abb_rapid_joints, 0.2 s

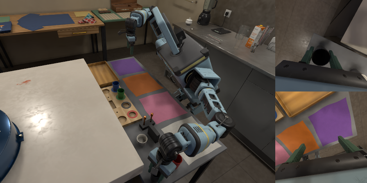R joints 16 134 41 115 133 -84 46, 419 -271 1007, 0 0 -100, 0 -100 0, 110. L joints 136 79 -94 73 86 -86 19, 515 655 853, 18 9 -98, 43 -90 -1, 49. Torso joints 267. Base. Camera 726 918 1604, -25 -72 -65, -96 27 7
T_ROB_R: MoveAbsJ [15.9,133.8,41.4,115.2,132.5,-84.3,46.5], vmax, fine, tool0;
T_ROB_R: g_MoveTo 110.0;
T_ROB_L: MoveAbsJ [136.2,79.0,-93.5,73.0,85.7,-86.4,19.2], vmax, fine, tool0;
T_ROB_L: g_MoveTo 49.0;
Set_torso [267.2];
Set_base [0.0,0.0,0.0];

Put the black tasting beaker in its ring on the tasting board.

T_ROB_L: g_MoveTo 42.4;
Set_base [0.1,-0.1,0.0];
